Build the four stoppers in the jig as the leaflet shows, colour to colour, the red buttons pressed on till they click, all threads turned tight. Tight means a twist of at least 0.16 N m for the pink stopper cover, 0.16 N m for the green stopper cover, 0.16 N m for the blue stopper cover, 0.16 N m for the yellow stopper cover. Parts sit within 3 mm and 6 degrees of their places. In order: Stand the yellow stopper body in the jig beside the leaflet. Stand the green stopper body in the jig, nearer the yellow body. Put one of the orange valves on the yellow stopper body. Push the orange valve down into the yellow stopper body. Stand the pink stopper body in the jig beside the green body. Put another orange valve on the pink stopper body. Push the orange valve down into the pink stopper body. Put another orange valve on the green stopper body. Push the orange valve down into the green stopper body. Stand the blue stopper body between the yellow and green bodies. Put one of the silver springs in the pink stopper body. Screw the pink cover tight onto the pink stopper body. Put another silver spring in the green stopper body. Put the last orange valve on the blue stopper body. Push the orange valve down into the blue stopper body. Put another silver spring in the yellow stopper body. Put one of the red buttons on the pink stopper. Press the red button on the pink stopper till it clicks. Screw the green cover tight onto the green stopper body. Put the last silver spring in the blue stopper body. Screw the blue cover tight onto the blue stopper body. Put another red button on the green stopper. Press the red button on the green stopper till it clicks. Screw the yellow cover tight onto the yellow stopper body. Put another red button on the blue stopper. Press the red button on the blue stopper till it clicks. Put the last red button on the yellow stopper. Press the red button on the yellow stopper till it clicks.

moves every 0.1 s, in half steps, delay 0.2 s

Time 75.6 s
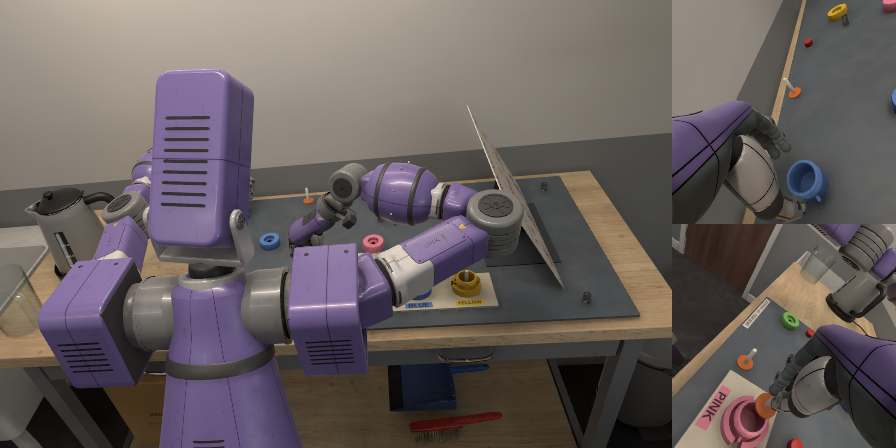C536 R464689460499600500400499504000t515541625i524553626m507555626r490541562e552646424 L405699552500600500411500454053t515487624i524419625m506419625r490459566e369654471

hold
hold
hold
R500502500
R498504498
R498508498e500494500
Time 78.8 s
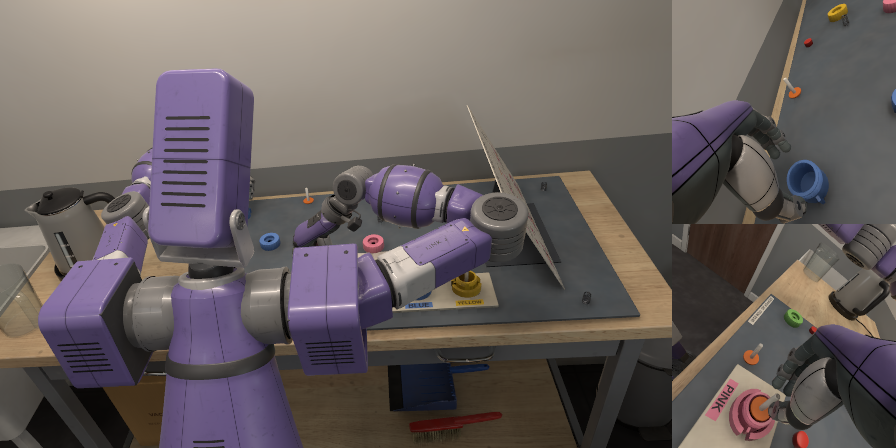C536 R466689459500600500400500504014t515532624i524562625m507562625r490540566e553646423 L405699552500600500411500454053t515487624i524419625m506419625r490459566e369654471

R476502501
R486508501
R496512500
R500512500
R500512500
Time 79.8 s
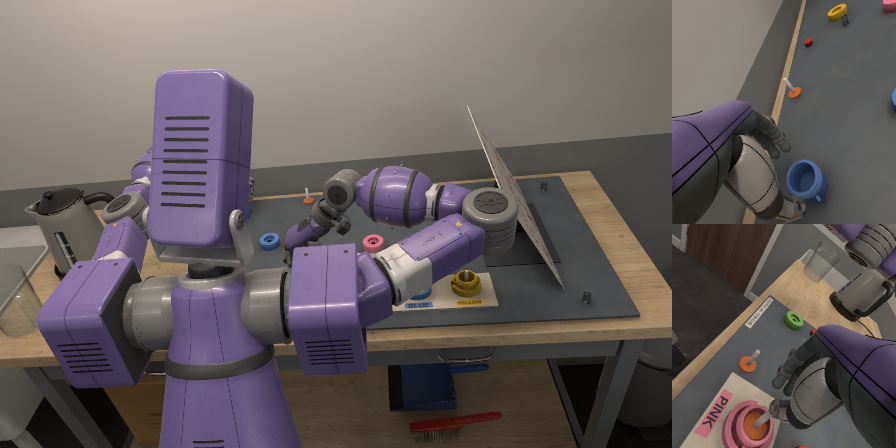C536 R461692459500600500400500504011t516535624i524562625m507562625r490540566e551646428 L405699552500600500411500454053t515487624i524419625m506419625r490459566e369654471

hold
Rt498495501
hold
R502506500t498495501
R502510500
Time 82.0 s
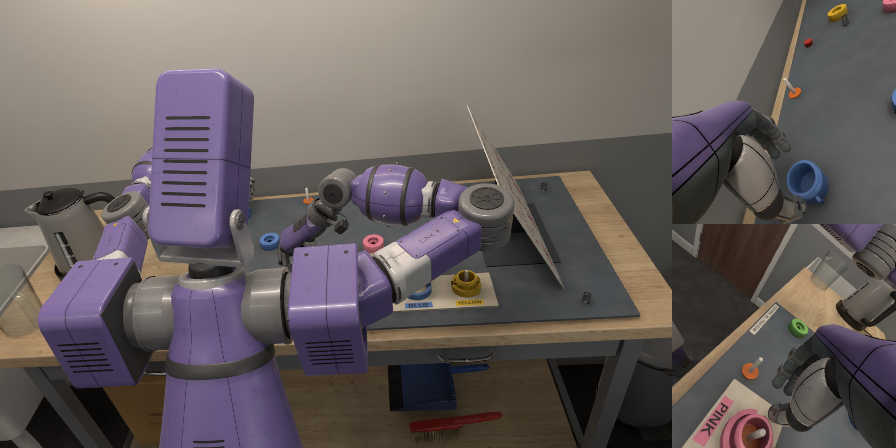C536 R457690457500600500400500495017t515530625i524562625m507563625r490540566e548645431 L405699552500600500411500454053t515487624i524419625m506419625r490459566e369654471

R451520477498464502500e451502555
R465526484500476502500
R479528489500486500500
R492518494
hold
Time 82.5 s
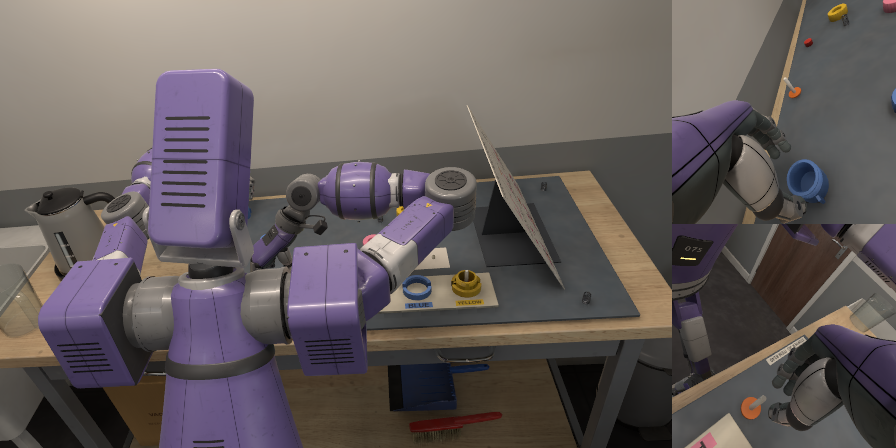C536 R443694451500600500408500462016t515531625i524562625m507563625r490540566e536645447 L405699552500600500411500454053t515487624i524419625m506419625r490459566e369654471

R500500500
hold
R500502500
R504508494
R505514490
R504526492
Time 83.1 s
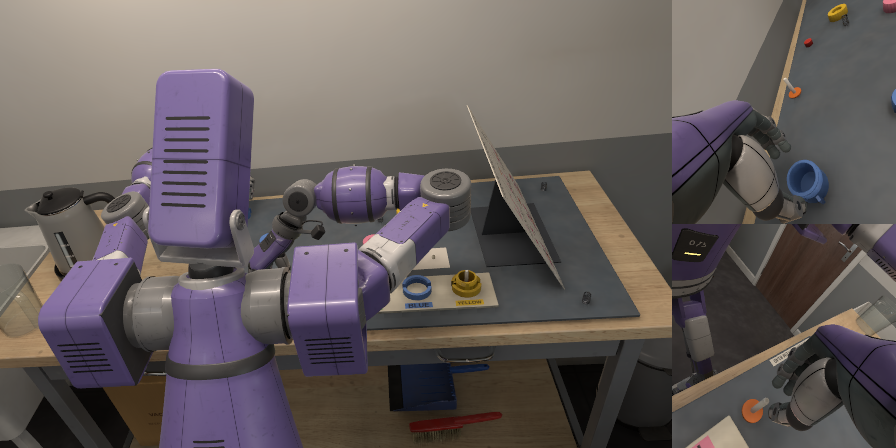C536 R442696450500600499409500459016t515531625i524562625m507563625r490540566e535646448 L405699552500600500411500454053t515487624i524419625m506419625r490459566e369654471

R502534498t500504500i500497500m500497500
R500528500t500506500i500495500m500495500
R500516502t500506500i500495500m500495500
Rt500506500i500494500m500495500
Rt500505500i500494500m500495500
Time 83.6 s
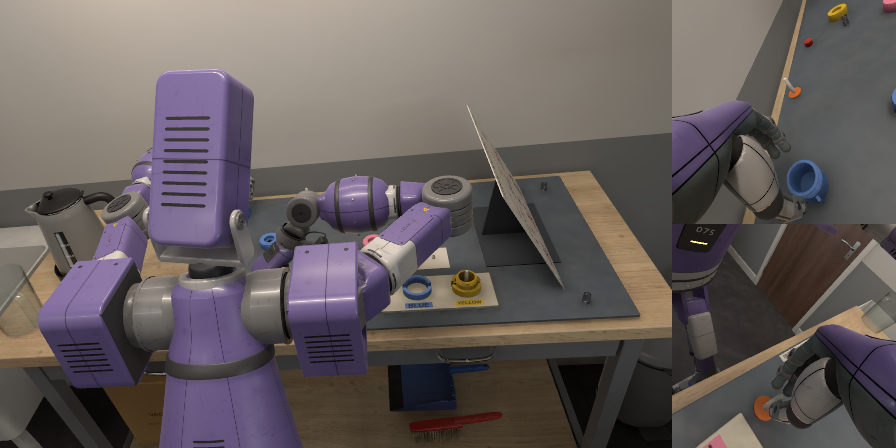C536 R443702449500600499409500459013t515533625i524561626m507561625r490540566e536650447 L405699552500600500411500454053t515487624i524419625m506419625r490459566e369654471

Rt500505500i500494500m500495500
Rt500503499i500498499m500499499
Rt501506498i499498499m499499499r500500498
Rr500500497
R500496500t501506499i499496499m500496499r500500497
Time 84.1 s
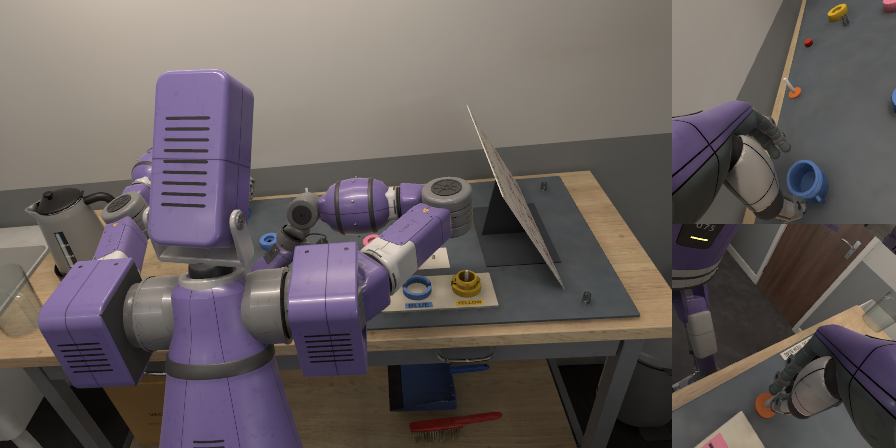C536 R443703449500600499409500459000t515539625i524553626m507554626r490540566e536650447 L405699552500600500411500454053t515487624i524419625m506419625r490459566e369654471

R502478500t501506499r500501497
R508458500500502500500 L500500498500498500500
R524446503500508500500
R542442508500516500500e542472454
R569450512500524500500e558478427
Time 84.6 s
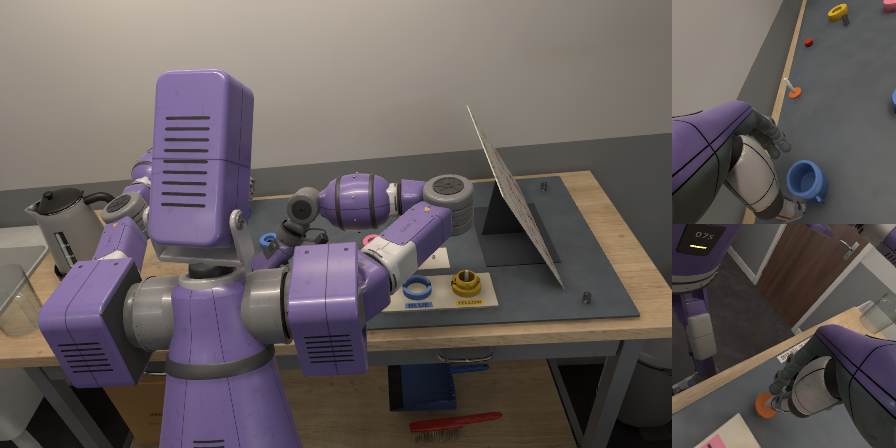C536 R444699449500600499408500460000t515541625i524554626m507554626r490541561e537648447 L405699552500600500412500453053t515487624i524419625m506419625r490459566e368654471

R589458517500530500500e565490406
R601468519500536500500e564500391
R605478519500538500500 L500500500
R611486520500540498500
R607498520500538498500
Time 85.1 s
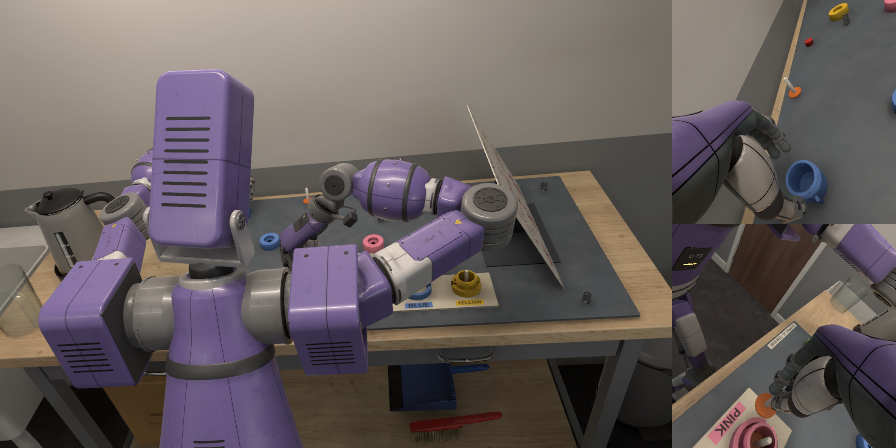C536 R463686452499600500401499483000t515541625i524554626m507554626r490541561e552644425 L405699551500600500412500453053t515487624i524419625m506419625r490459566e368654471

R597510519500536498500
R579524514500528498500
R551534511500518498500
R526538507500510500500
R510524501
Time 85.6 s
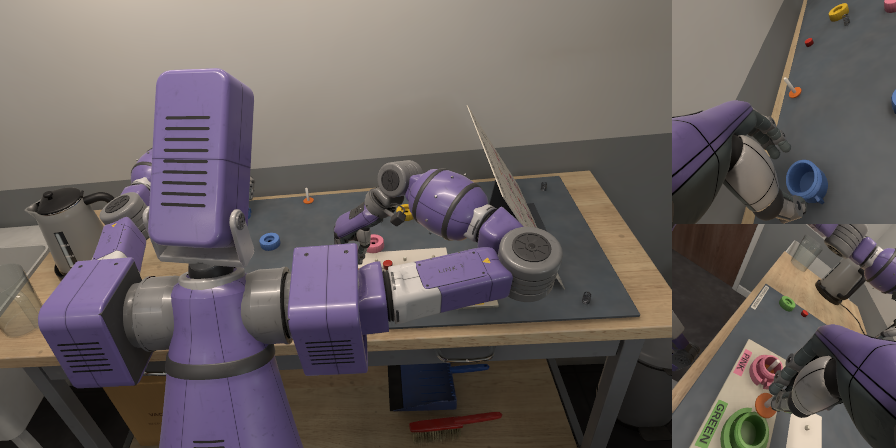C536 R490687457499600500401499517000t515541625i524554626m507554626r490541561e559649399 L405699551500600500412500453053t515487624i524419625m506419625r490459566e368654471

hold
hold
hold
hold
R500502500
R502504498
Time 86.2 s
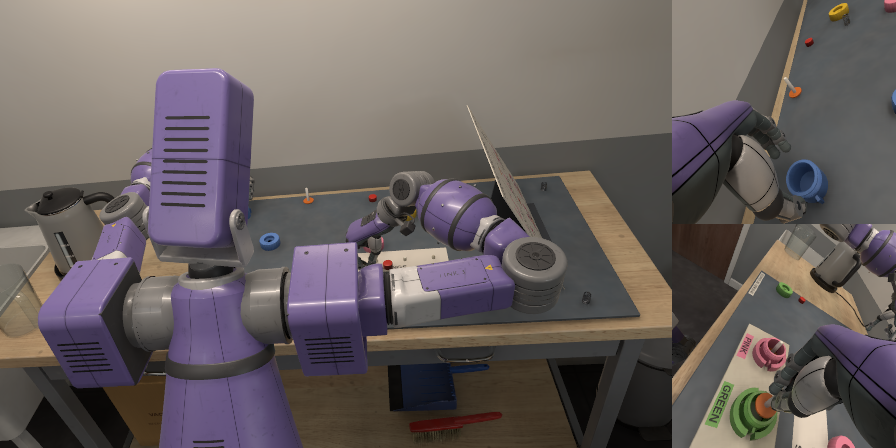C536 R494692458499600500402499521000t515541625i524554626m507554626r490541561e560650395 L405699551500600500412500453053t515487624i524419625m506419625r490459566e368654471

R502508496
R500510498
R500512500
R500510500
R500506500
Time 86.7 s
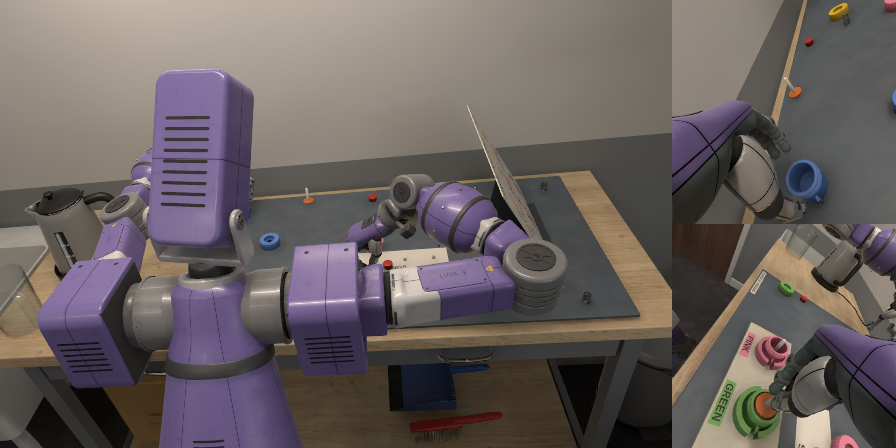C536 R494693458499600500402499521000t515541625i524554626m507554626r490541561e560650395 L405699551500600500412500453053t515487624i524419625m506419625r490459566e368654471

hold
hold
R500500500
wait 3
Rm500498499
Rt500503498i499499499m500500499
Rt500497499i500504499m500504499r500499503
Rt500492500i500507500m500507500r500499505
Rt500492500i500507500m500507500
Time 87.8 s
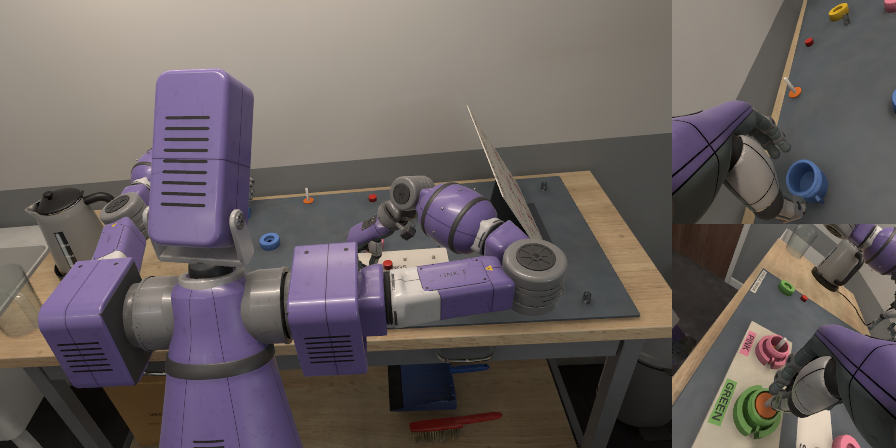C536 R494694458499600500402499521000t515541625i524554626m507554625r490541561e560650395 L405699551500600500412500453053t515487624i524419625m506419625r490459566e368654471

hold
hold
hold
hold
hold
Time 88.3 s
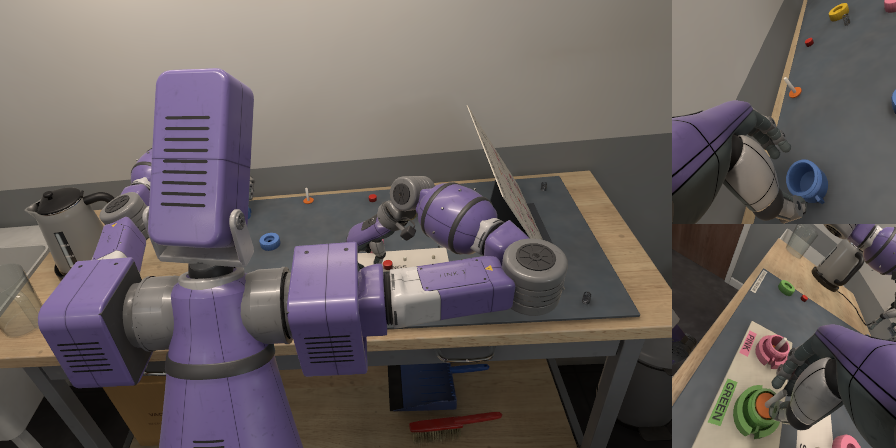C536 R494694458499600500402499521014t515532624i524562626m507562625r490540566e560650395 L405699551500600500412500453053t515487624i524419625m506419625r490459566e368654471

R500482500
R498464500
R490468503
R480484503
R476496505
R478502505
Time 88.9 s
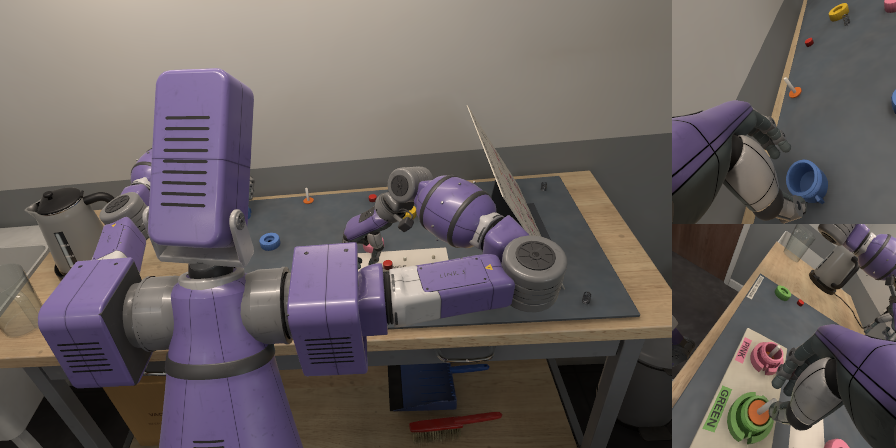C536 R492689458499600500402499521014t515532624i524562626m507562625r490540566e559649396 L405699551500600500412500453053t515487624i524419625m506419625r490459566e368654471

R486506503
R494510500
R500512500i500499500
R500512500
R500516500
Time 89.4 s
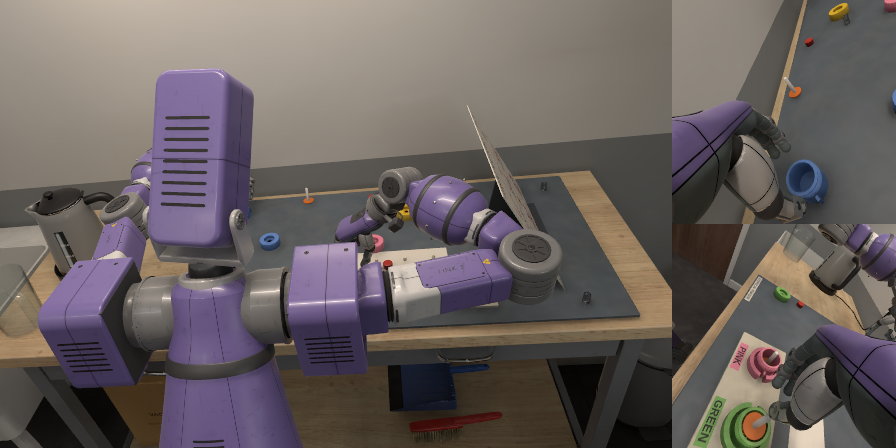C536 R488690459500600500402499521014t515532624i524562626m507562625r490540566e559649400 L405699551500600500412500453053t515487624i524419625m506419625r490459566e368654471

R502518500
R504520500
R504520500t499493502
R502520500t499492502
R502518500t499491503
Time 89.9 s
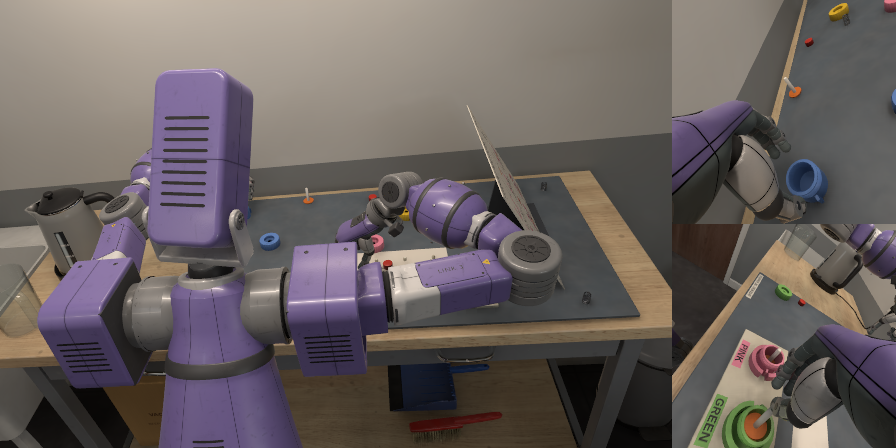C536 R488693459499600500402499521008t516538623i524561626m507562625r490540566e559650400 L405699551500600500412500453053t515487624i524419625m506419625r490459566e368654471

R504518500t499490503
R504520500t499489503
R504520500
R502518500
R502516500t500495500
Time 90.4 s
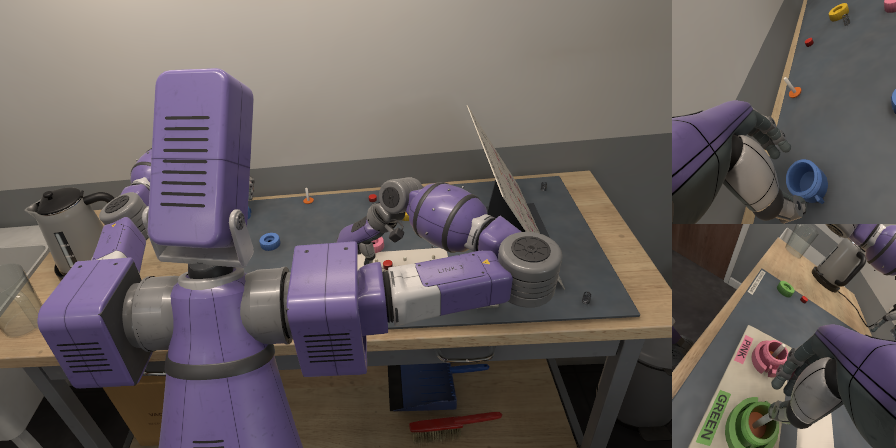C536 R488696459500600500402499521015t515531625i524561626m507562625r490540566e559650399 L405699551500600500412500453053t515487624i524419625m506419625r490459566e368654471

hold
hold
hold
Rt500495501 L504508496
L506516492
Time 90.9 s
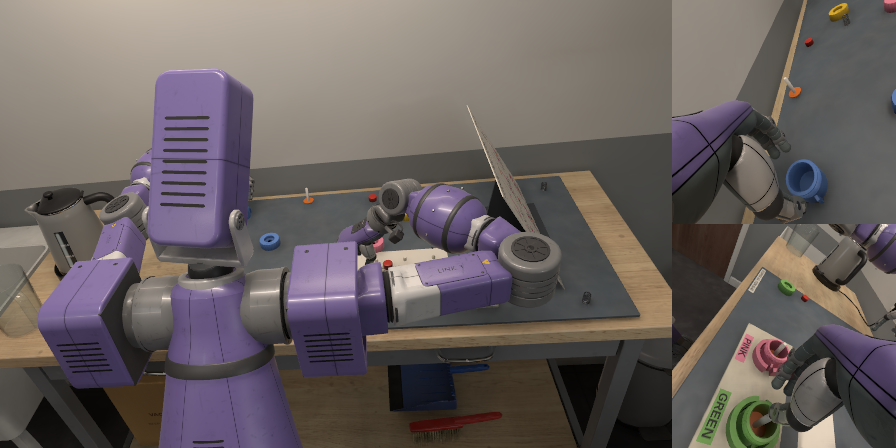C536 R488696459500600501402500521015t515531624i524561626m507562625r490540566e559650400 L405699551500600500412500453053t515487624i524419625m506419625r490459566e368654471

L504526494
L502530500t500497500i500503500m500503500
Rt501496502 L502528502t500494500i500508500m500508500
L502516502i500510500m500510500
Lt500496500i500505500m500505500
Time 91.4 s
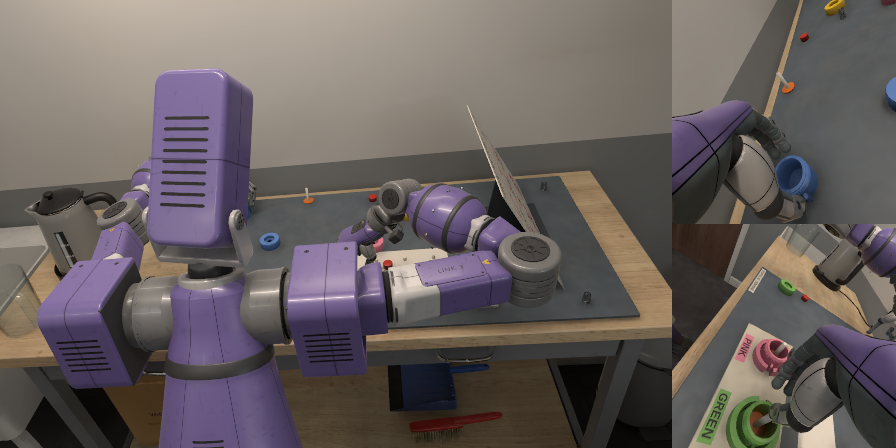C536 R488696459500600501402500521015t515531624i524561626m507562625r490540566e559650400 L405705550500600500412500453050t515486624i524421626m506420625r490459566e366657470

L500502500t500501500i500501500m500504500
Lt500494499i500503499m500502499r500500499
Lt501487498i499506498m500505498r500500497
Lt501482497i499508499m500506498
Li499508499r500500497
Lt501483497i499510499m500508498r500500497
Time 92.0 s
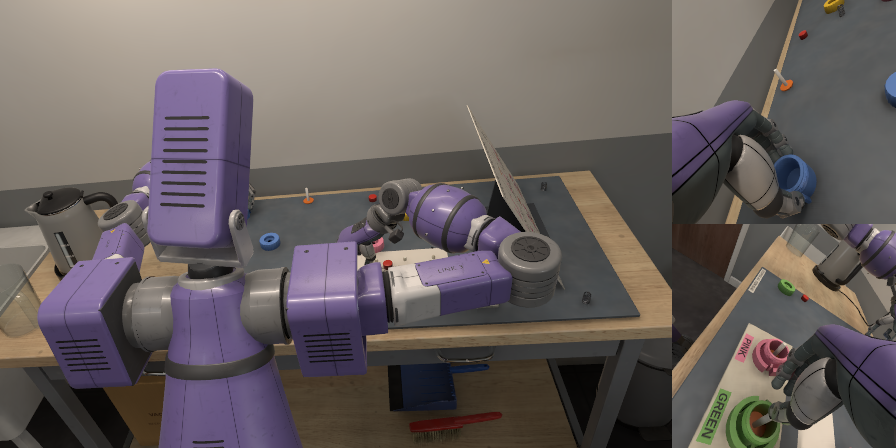C536 R488696459500600501402500521014t515532625i524561626m507562625r490540566e559650400 L405706550500600500412500453039t515482624i524428625m506428625r490459565e366658470

Li499510498
Rt501496501 L502502502r500500497
L502502504
Lr500499497
hold
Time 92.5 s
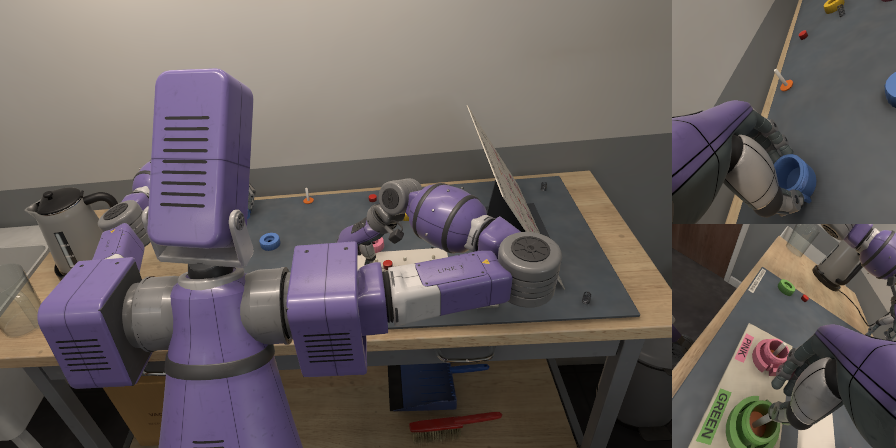C536 R488696459500600501402500521014t515532625i524561626m507562625r490540566e559650400 L405706550500600500412500453037t515481624i524428625m506429625r490459560e366658470

hold
R502490500t501490501i500505500m500505501 L508482496500502500500r500499498
R504466500 L519462487
R514440501500506500500t500495500m500503500 L539456472500504500500
R526426503500514500500t500502499 L558464455500508500500
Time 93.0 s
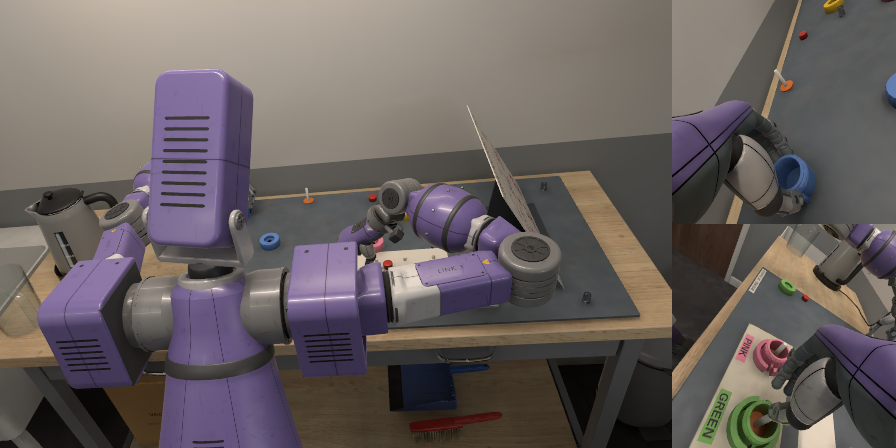C536 R488696459500600500402500521019t515529625i524562626m507563625r490540566e559650400 L406705550500600500412500453037t515481624i524428625m506429625r490458557e366658470

R544420506500524500500 L577472442500512500500e478490491
R561420509500532500500t499503499 L589476433500512500500e488490497
R571430510498536500500 L598480425500514500500e498490500
R569448510498534500500 L600482425500514500500e510492503
R553476509500528500500 L600486425498514500500e522492507
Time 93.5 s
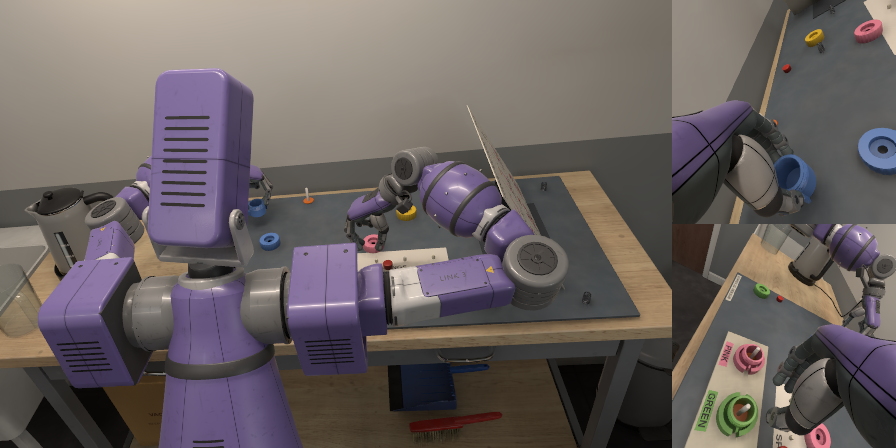C536 R498676460500600501407500537025t515526625i524566626m507566625r490540566e560648394 L423696537500600500408500460037t515481624i524428625m506429625r490458556e360655469

R536500506500520500500 L600488425498514498500e528492509
R520506503 L600488425500514498500
L602490425500516500500t503483496r500499500
R500500500500500498500 L602490423498516500500
L598494425498514500500e559490509
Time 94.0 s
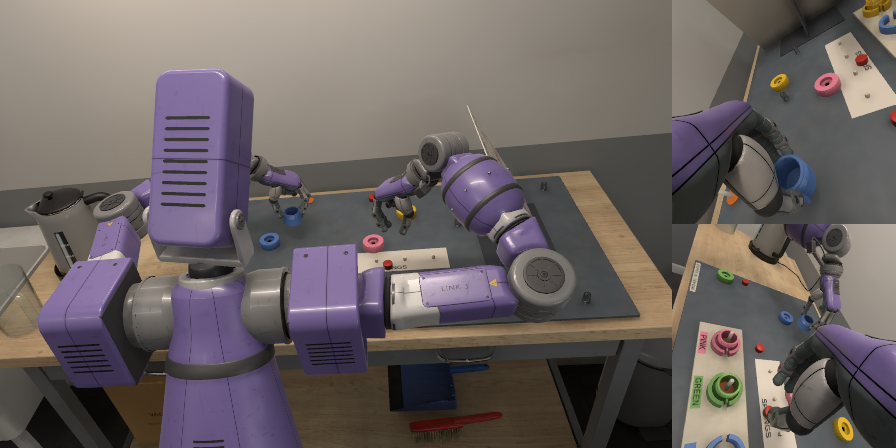C536 R510670462499600500418500557024t515527624i524566626m507566625r490540566e560649388 L448692518500600500404500471037t515481624i524428625m506429625r490458556e366652471

L602494423500514498500e564488507
L598496427500514498500e570490504
L591500433500512498500
L577508442500510500500
L558514455500508500500t500483497
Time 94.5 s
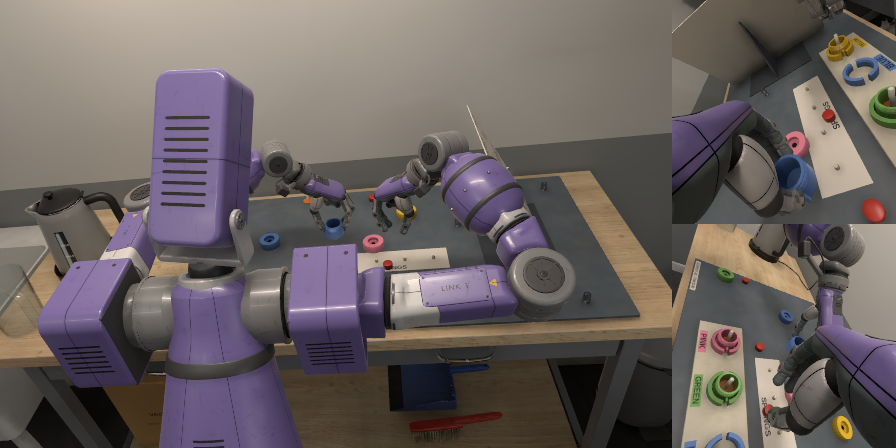C536 R511670462500600500418500557024t515527624i524566626m507566625r490540566e560649388 L478689496500600500401500487037t516481624i524428625m506429625r490457556e384650473

L539518472500506500500
L519512485
L506504496
hold
hold
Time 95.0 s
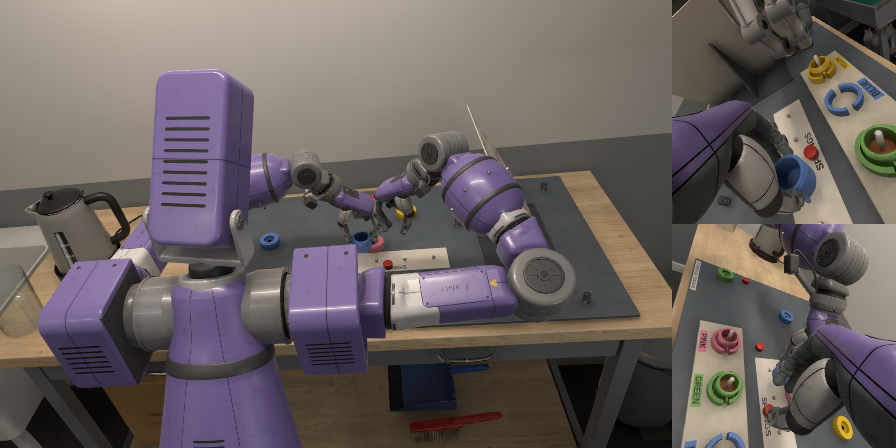C536 R511670462500600500418500557024t515527624i524566626m507566625r490540566e560649388 L492693485499600500400499493037t515481624i524428625m506429625r490457556e396651472

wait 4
B499500495
B497499482
R500500500 B493497465
B490496450
B488496441
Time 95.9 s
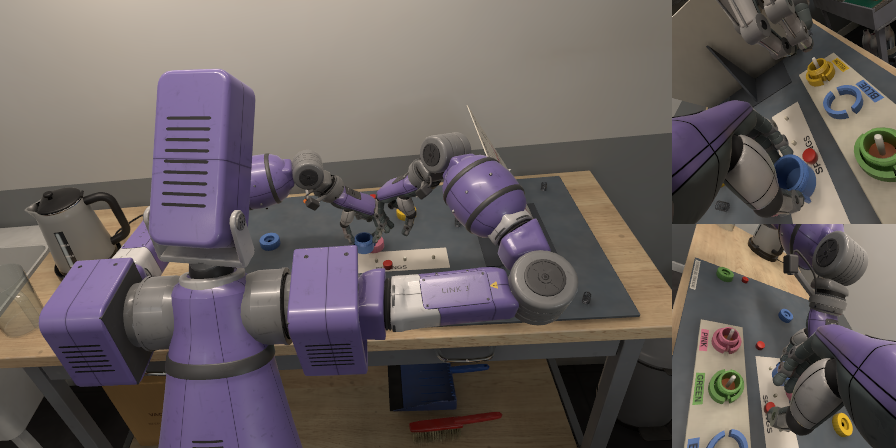C536 R512670460500600499419501559024t515527624i524566626m507566625r490540566e560649385 L495693484500600500400500495037t515481624i524428625m506429625r490457556e398651473

R500500498 B488497439
B489497445
B492497459
B495498476
hold
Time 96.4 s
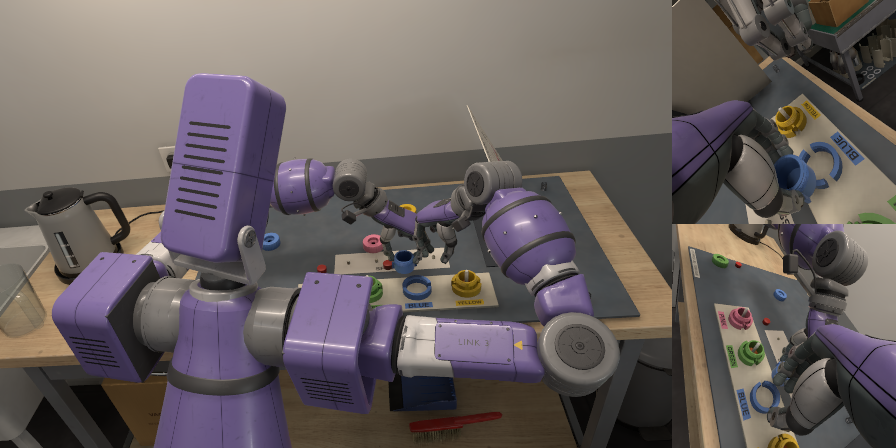C536 R530670435500600500433500574024t515527624i524566626m507566625r490540566e560649353 L517693462500600500401500516037t515481624i524428625m506429625r490457556e420651472

hold
L498500502t502482496m499507498
hold
hold
hold
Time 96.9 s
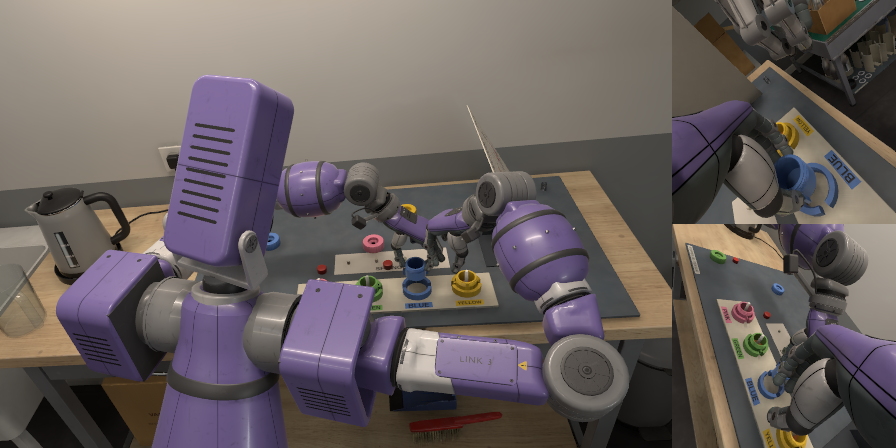C536 R532670430500600500436500577024t515527624i524566626m507566625r490540566e560649346 L521693457500600500402500520037t515481624i524428625m506429625r490457556e424651471

hold
L500520500
L500538498
L500528498
hold
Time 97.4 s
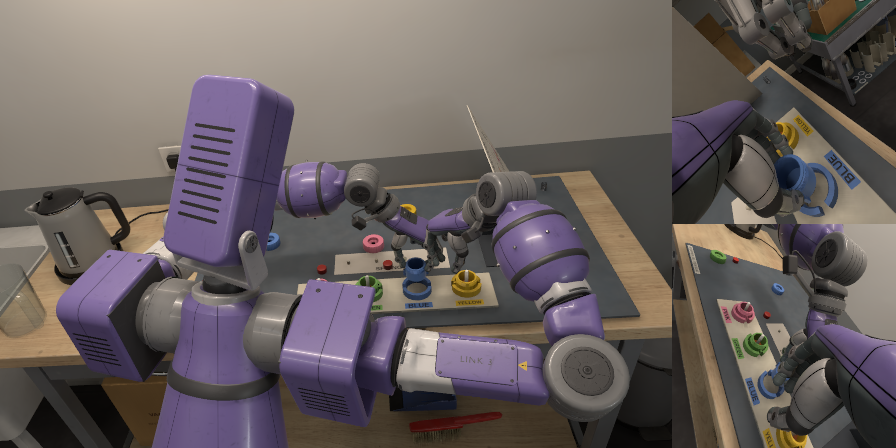C536 R532670430500600500436500577024t515527624i524566626m507566625r490540566e560649346 L521694457500600500402500520037t515481624i523428625m506429625r490457556e424652471

L500500500
hold
L500502500
L500506500500498500500
L500508498
L500510498
L500512498
